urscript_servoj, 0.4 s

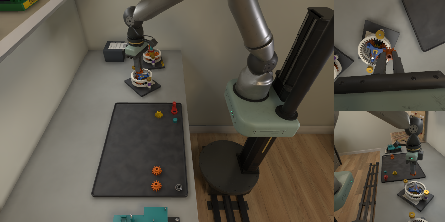R joints -14 29 -24 96 14 58 10, 567 -39 138, 0 0 -100, 42 91 0, 13. Torso joints 512. Base. Camera 441 762 662, 0 -71 -71, -100 0 1
servoj([-0.2370, 0.4983, -0.4191, 1.6762, 0.2358, 1.0165, 0.1772])
rq_move(224)
set_torso([0.512])
set_base([0.000, 0.000, 0.0000])

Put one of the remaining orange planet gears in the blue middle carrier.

servoj([-0.0981, 0.5758, -0.4177, 1.5881, 0.2599, 1.0310, 0.0579])
rq_move(239)
